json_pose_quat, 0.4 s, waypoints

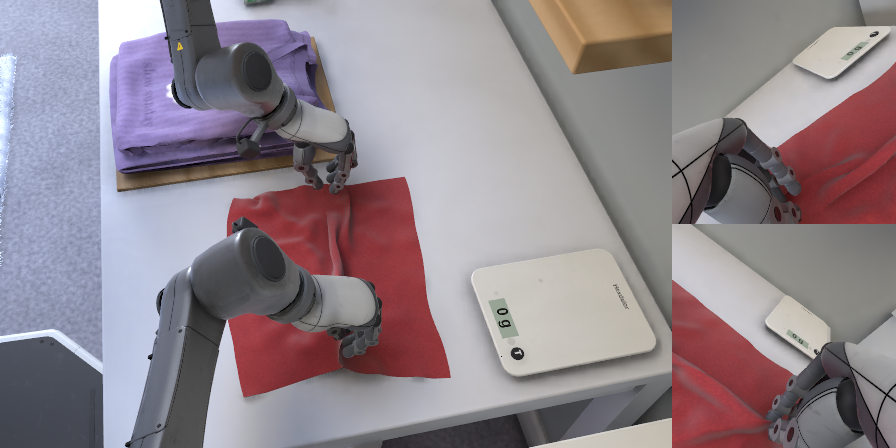R 660 -131 59, 3 1 -100, 100 -2 3, 0, tips 18 45 133, 25 57 136, 4 54 135, -11 52 132. L 681 122 59, 1 0 -100, -100 7 -1, 6, tips 17 -40 134, 27 -63 137, 6 -61 137, -12 -63 133. Base. Camera 559 -537 868, 12 58 -81, 98 -19 2
{"right": {"position": [0.660, -0.131, 0.059], "rotation": [0.008, 0.714, 0.700, 0.013], "gripper": 0.000, "thumb": [0.018, 0.045, 0.133], "index": [0.025, 0.057, 0.136], "middle": [0.004, 0.054, 0.135], "ring": [-0.011, 0.052, 0.132]}, "left": {"position": [0.681, 0.122, 0.059], "rotation": [0.005, -0.683, 0.730, -0.005], "gripper": 0.006, "thumb": [0.017, -0.040, 0.134], "index": [0.027, -0.063, 0.137], "middle": [0.006, -0.061, 0.137], "ring": [-0.012, -0.063, 0.133]}, "base": [0.000, 0.000, 0.000]}

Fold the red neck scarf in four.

{"right": {"rotation": [0.005, 0.715, 0.699, 0.009], "thumb": [0.023, 0.082, 0.112], "index": [0.019, 0.032, 0.124], "middle": [0.005, 0.044, 0.128]}, "left": {"position": [0.698, 0.121, 0.057], "rotation": [0.005, -0.683, 0.730, -0.004], "gripper": 0.073, "thumb": [0.012, -0.006, 0.133], "index": [0.025, -0.096, 0.135], "middle": [0.006, -0.095, 0.136], "ring": [-0.012, -0.096, 0.131]}}
